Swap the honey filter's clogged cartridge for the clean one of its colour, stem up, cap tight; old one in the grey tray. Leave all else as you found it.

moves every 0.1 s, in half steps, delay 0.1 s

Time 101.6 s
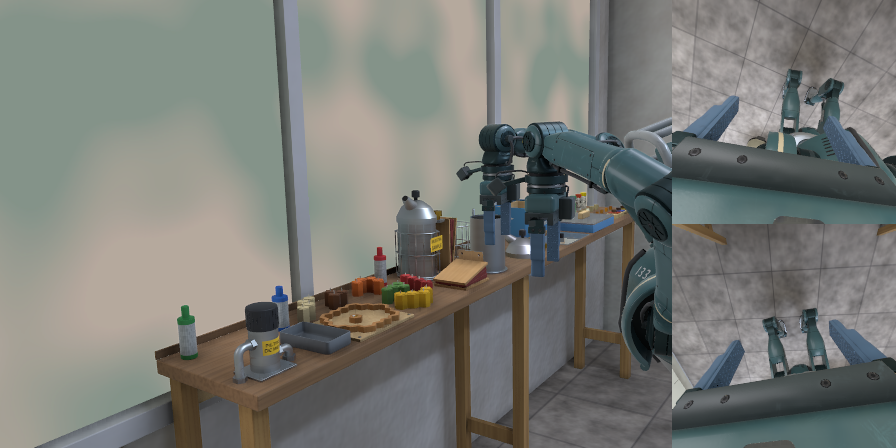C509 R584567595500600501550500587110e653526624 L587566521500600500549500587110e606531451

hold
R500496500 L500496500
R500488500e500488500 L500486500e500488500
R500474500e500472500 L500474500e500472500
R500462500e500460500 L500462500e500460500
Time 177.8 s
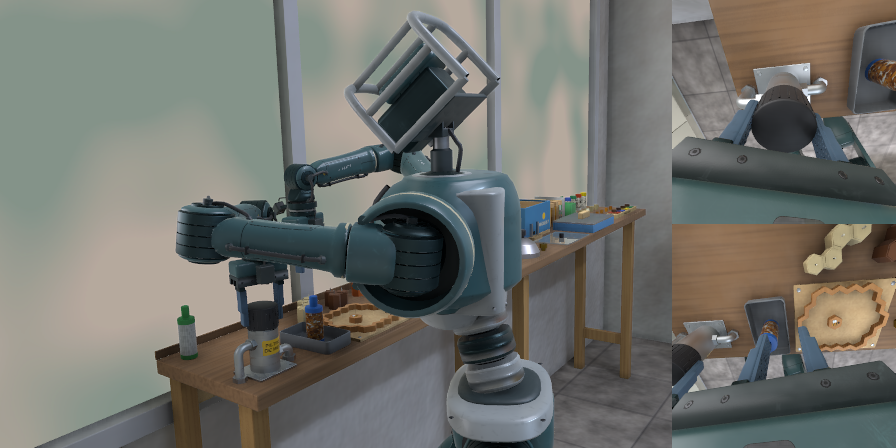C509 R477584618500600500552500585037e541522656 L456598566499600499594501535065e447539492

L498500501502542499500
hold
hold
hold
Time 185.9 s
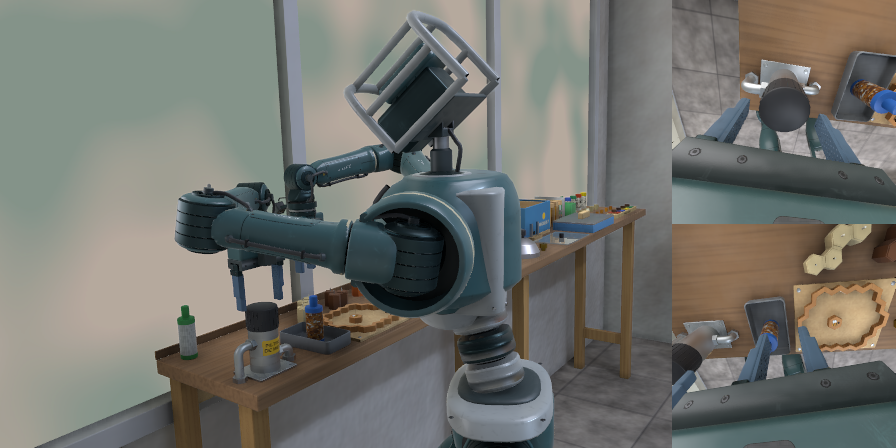C509 R476584618500600500552500585037e541522656 L456586565500600500570500571085e448532490

L496462447
L492480429
L491492414500500500500
L490498412
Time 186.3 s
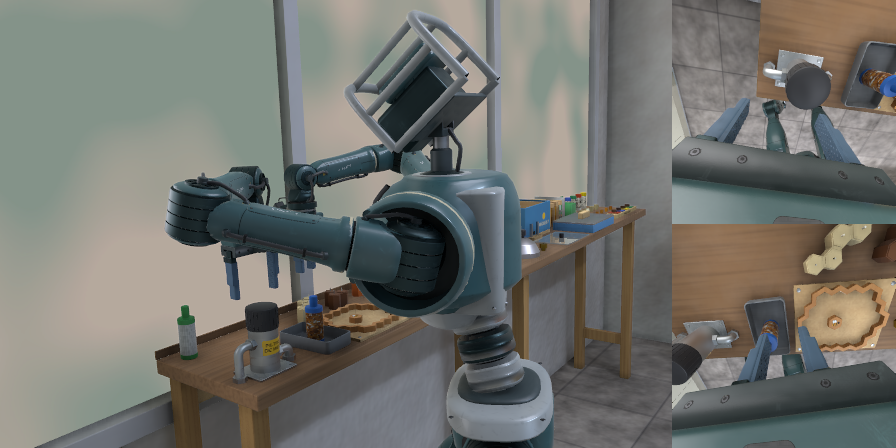C509 R476584618500600500552500585037e541522656 L454580549500600500570500571085e447529476

L493500430
L496500456
L498500480
hold
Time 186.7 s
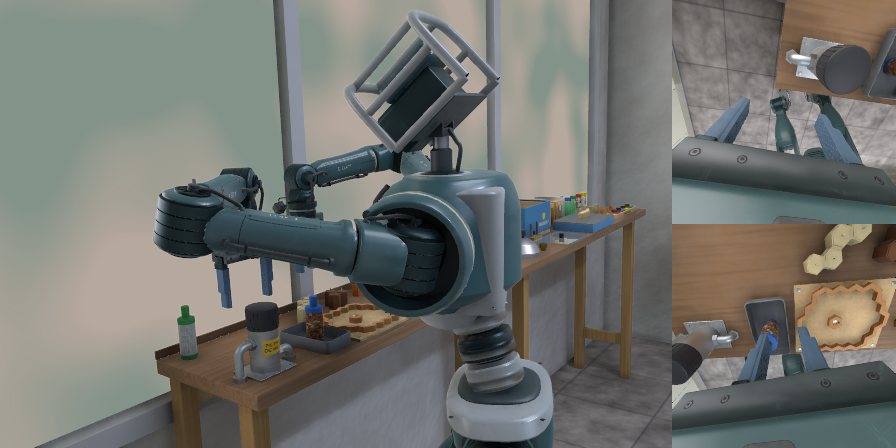C509 R476584618500600500552500585037e541522656 L454580541500600500570500571085e447530466

hold
hold
hold
hold
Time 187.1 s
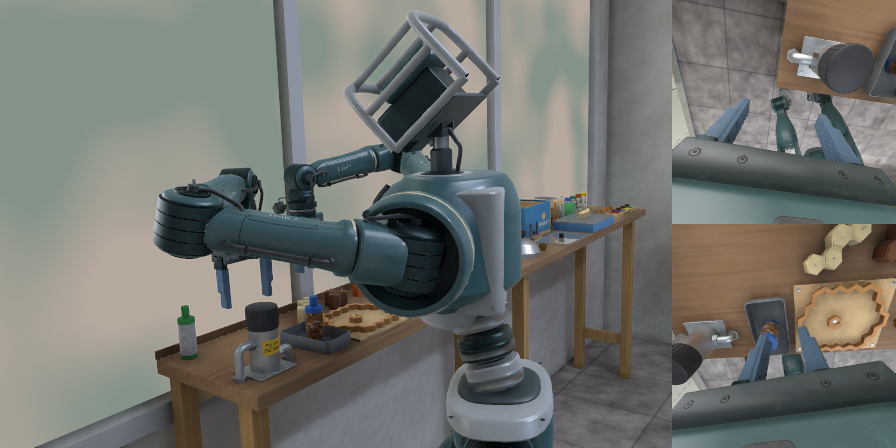C509 R476584618500600500552500585037e541522656 L454580541500600500570500571085e447530466

hold
hold
hold
hold
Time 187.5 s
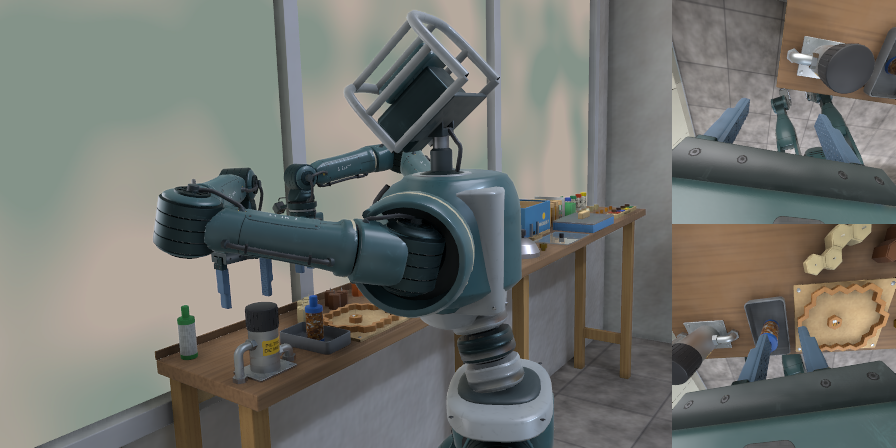C509 R476584618500600500552500585037e541522656 L453580541500600500570500571085e447530466

done
